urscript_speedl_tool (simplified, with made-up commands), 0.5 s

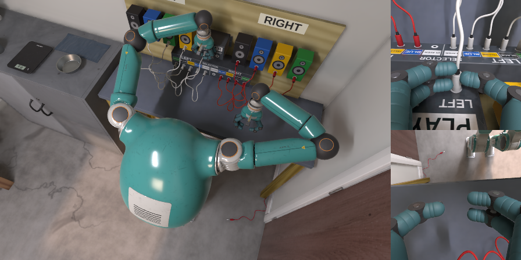R 241 993 521, -7 98 -18, -93 0 37, 26, tips 0 -22 129, 12 21 130, -12 21 130. L 48 875 859, 5 99 14, -93 -1 36, 4, tips 0 13 130, 12 -7 131, -12 -10 132. Base. Camera 1978, 1 89 46, 100 -1 0

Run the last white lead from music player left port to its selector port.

right: speedl(in_tool([0.000, 0.000, 0.000, 0.00, 0.00, 0.00]), a=5)
right: rq_move(201)
right: set_thumb([0.000, 0.000, 0.000])
right: set_index([0.000, 0.000, 0.000])
right: set_middle([0.000, 0.000, 0.000])
left: speedl(in_tool([0.003, 0.000, -0.011, 0.00, 0.00, 0.00]), a=5)
left: rq_move(197)
left: set_thumb([0.000, 0.049, 0.018])
left: set_index([0.000, -0.051, 0.012])
left: set_middle([0.000, -0.047, 0.011])
set_base([0.000, 0.000, 0.000])
